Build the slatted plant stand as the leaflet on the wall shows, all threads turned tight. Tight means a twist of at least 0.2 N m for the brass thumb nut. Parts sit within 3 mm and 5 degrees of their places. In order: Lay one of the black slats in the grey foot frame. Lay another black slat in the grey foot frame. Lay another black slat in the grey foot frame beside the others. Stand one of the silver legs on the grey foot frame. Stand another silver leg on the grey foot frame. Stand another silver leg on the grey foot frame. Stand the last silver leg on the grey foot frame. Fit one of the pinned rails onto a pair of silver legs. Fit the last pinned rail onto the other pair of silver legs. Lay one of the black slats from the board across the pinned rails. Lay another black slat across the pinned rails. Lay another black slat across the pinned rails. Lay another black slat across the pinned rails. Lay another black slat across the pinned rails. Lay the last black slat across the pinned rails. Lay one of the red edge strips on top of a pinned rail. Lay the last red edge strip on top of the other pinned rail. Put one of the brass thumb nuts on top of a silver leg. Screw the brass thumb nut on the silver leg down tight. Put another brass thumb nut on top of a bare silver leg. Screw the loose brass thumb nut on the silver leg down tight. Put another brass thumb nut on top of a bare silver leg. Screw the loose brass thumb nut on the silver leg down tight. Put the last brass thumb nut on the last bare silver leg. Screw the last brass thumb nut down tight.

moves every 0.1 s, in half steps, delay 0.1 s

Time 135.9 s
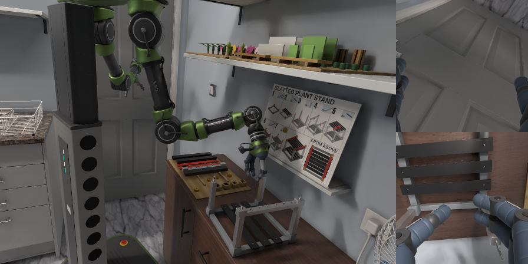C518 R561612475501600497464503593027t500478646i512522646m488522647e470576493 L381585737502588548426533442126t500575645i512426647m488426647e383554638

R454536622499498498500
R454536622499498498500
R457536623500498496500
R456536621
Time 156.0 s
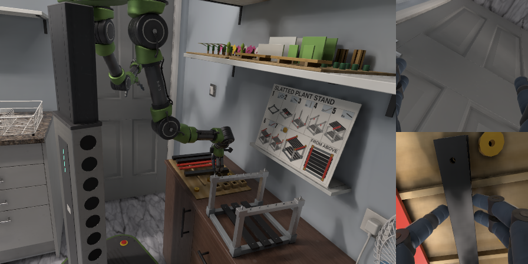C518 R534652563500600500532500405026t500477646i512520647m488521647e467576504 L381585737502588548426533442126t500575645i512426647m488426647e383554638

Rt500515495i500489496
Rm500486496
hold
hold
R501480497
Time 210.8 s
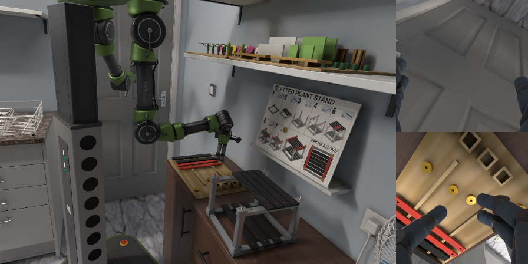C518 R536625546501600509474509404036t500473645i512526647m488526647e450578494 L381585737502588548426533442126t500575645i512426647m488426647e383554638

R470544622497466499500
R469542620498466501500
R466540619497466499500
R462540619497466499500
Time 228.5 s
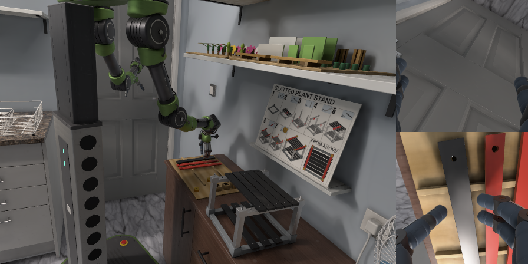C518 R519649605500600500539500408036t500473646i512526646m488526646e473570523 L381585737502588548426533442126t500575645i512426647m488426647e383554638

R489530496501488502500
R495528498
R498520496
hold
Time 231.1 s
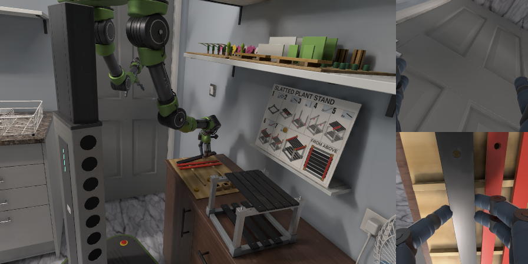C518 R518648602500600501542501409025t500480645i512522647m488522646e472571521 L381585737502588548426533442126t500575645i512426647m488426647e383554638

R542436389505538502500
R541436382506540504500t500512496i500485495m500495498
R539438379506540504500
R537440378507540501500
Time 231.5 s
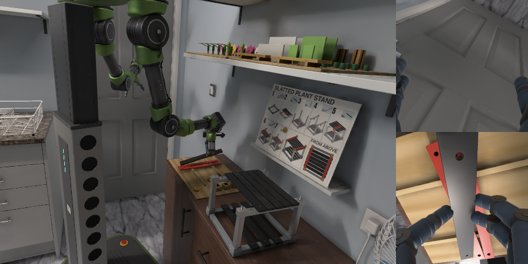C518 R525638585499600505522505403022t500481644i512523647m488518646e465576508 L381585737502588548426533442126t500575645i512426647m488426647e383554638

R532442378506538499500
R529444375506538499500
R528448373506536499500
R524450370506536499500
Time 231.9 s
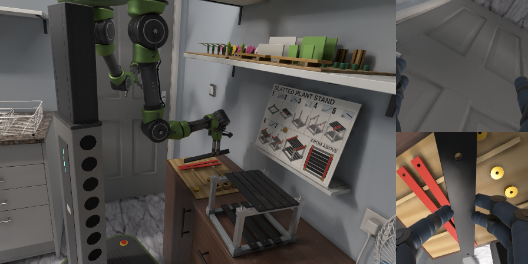C518 R531626562500599510496510401022t500481644i512522647m488518645e454578496 L381585737502588548426533442126t500575645i512426647m488426647e383554638

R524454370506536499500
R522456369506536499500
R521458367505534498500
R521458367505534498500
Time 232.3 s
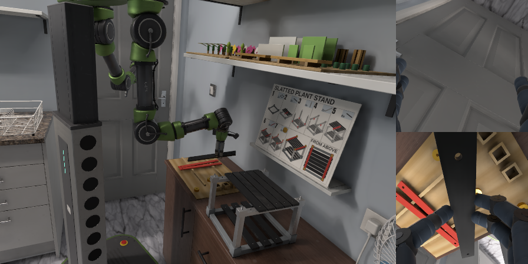C518 R535618540503599514475515404022t500481644i512522647m488518645e446578493 L381585737502588548426533442126t500575645i512426647m488426647e383554638

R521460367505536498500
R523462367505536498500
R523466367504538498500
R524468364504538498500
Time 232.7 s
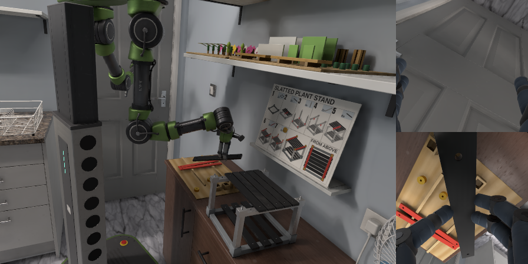C518 R538612520507598517458519411022t500481644i512522647m488518645e443578493 L381585737502588548426533442126t500575645i512426647m488426647e383554638

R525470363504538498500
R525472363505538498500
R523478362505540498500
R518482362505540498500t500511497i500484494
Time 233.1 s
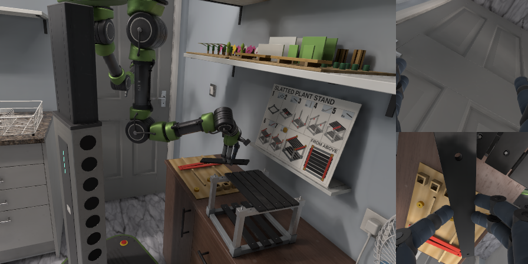C518 R543607498512598518440522423022t500481644i512522647m488518645e444578494 L381585737502588548426533442126t500575645i512426647m488426647e383554638

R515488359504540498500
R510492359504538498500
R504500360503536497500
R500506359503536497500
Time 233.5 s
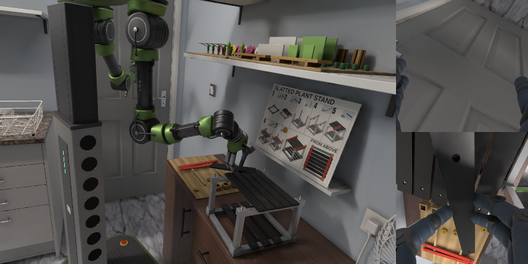C518 R545604474518597518424525440022t500480645i512521646m488518645e449578493 L381585737502588548426533442126t500575645i512426647m488426647e383554638

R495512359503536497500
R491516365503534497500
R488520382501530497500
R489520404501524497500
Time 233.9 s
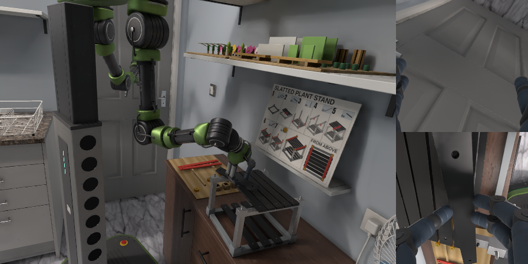C518 R545606451523596516414528458022t500480645i512521646m488518645e454578489 L381585737502588548426533442126t500575645i512426647m488426647e383554638

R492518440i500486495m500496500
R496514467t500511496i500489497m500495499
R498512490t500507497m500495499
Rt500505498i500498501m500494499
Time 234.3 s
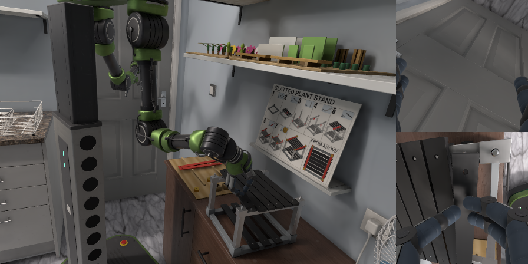C518 R543609438526595515410530468003t500491642i512509642m488513644e455578486 L381585737502588548426533442126t500575645i512426647m488426647e383554638

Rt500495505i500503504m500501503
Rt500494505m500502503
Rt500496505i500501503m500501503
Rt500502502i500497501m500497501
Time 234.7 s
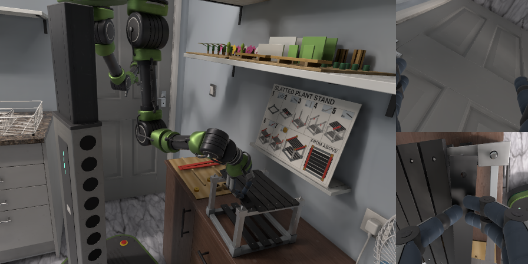C518 R543610438526595514410529468004t500490645i512511646m488511646e455578486 L381585737502588548426533442126t500575645i512426647m488426647e383554638

Ri500496500m500496500
R497500499t500489500i500509500m500508500
R496496502499504498500t500479499i500519499m500518500
R494494505498508496500t500475498i500523499
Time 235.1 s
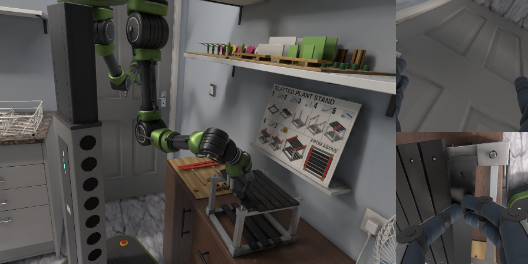C518 R543610438526595514410529468002t500490646i512509646m488510647e455578486 L381585737502588548426533442126t500575645i512426647m488426647e383554638

R492494510498510495500t500487499i500514500
R491496513498512495500t500497500i500505501
R490498516497514493500i500499501
R492498512498512495500
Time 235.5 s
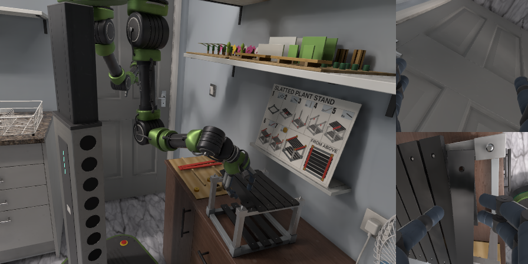C518 R542609440529595511409531472041t500469645i512529646m488526647e452578490 L381585737502588548426533442126t500575645i512426647m488426647e383554638

R494500507498508496500t500501500
Rt500501500
hold
hold
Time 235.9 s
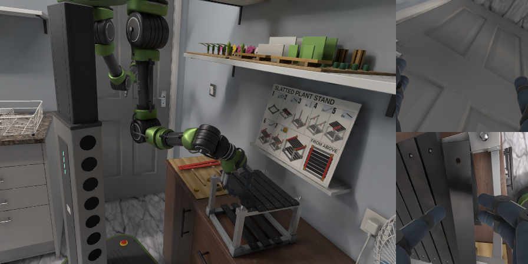C518 R541609441532594508409533477039t500471645i512527647m488527647e449578493 L381585737502588548426533442126t500575645i512426647m488426647e383554638

R499500498
hold
hold
R502508499
R504516500
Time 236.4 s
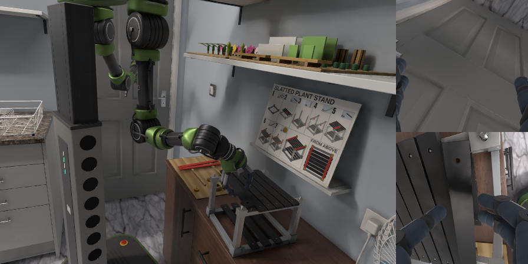C518 R542609442532594508409533477038t500472645i512527647m488527647e449578493 L381585737502588548426533442126t500575645i512426647m488426647e383554638

R507524501
R507522501
R504516500
hold
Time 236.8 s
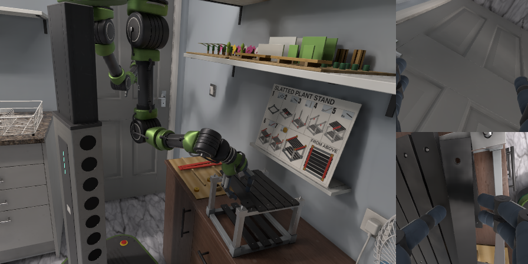C518 R543612442532594508409533477038t500472645i512527647m488527647e449578493 L381585737502588548426533442126t500575645i512426647m488426647e383554638

hold
hold
Rt500504500i500495500m500495500
hold
Rt500504500i500495500m500495500
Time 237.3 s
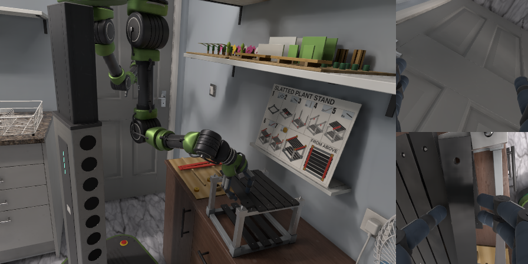C518 R543613442532594508409533477033t500474645i512524647m488524647e449578493 L381585737502588548426533442126t500575645i512426647m488426647e383554638

Rt500504500i500495500m500495500
Rt500504500i500495500m500495500
Rt500501501i500494500m500494500
Rt500505498i500496498m500496498
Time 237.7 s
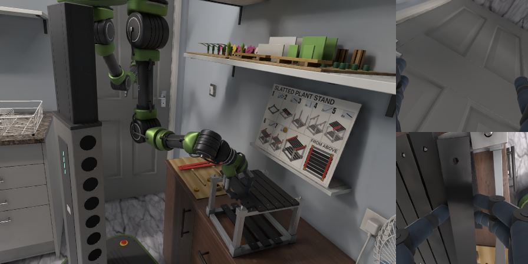C518 R543613442532594508409533477027t500477646i512521647m488521647e449578493 L381585737502588548426533442126t500575645i512426647m488426647e383554638

Rt500511496i500492497m500492497
Rt500517493i500489495m500489495
hold
Ri500488496m500487496
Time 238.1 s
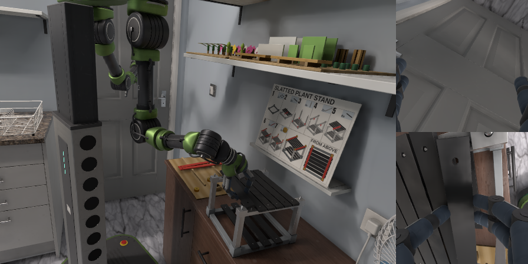C518 R543613442532594508409533477025t500478644i512520646m488520646e449578493 L381585737502588548426533442126t500575645i512426647m488426647e383554638

Ri500487496
Rt500514495
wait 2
R498490496
R500482496501498502500
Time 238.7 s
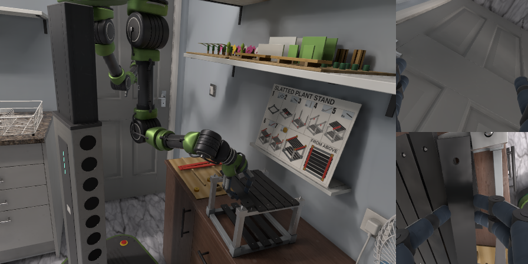C518 R543613442532594508409533477025t500479644i512520646m488520647e449578493 L381585737502588548426533442126t500575645i512426647m488426647e383554638

R501478488502494504500
R502482481502490504500
R504490474502486505500
R504496470503484507500
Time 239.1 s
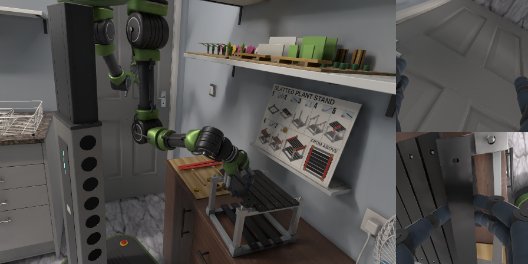C518 R543610440530595511409531473025t500479644i512520646m488520647e452578490 L381585737502588548426533442126t500575645i512426647m488426647e383554638

R503500477504488505500
hold
hold
hold
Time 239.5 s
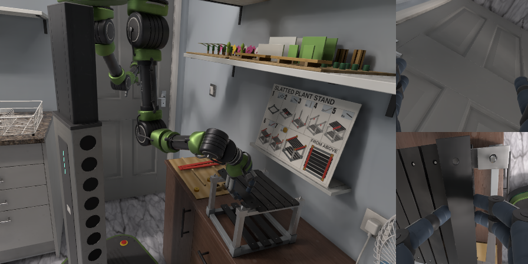C518 R544610437527595514410530468025t500479644i512520646m488520647e455578486 L381585737502588548426533442126t500575645i512426647m488426647e383554638

hold
R499508498498500505500
R499518498498500510500
R501522497498500510500
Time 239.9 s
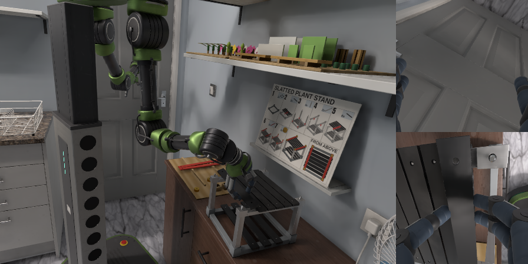C518 R544611437525596513409528468025t500479644i512520646m488520647e456578486 L381585737502588548426533442126t500575645i512426647m488426647e383554638

R499520498
R499512498
hold
hold
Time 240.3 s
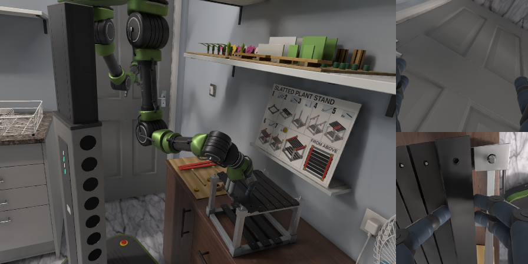C518 R544613437522597512409525468025t500479644i512520646m488520647e456578486 L381585737502588548426533442126t500575645i512426647m488426647e383554638

R499502498t500511497i500490497m500490497
Rt500504499i500497499m500496499
Rt500499500i500501500m500501500
Rt500498500i500502500m500502500
Rt500497500i500503500m500503500
hold
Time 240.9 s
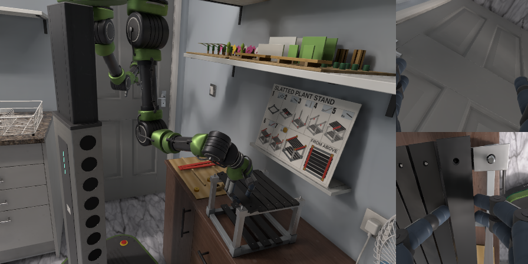C518 R543613437523597512409525468028t500477644i512522647m488522647e456578486 L381585737502588548426533442126t500575645i512426647m488426647e383554638

Rt500498500
Rt500498500
hold
hold
hold
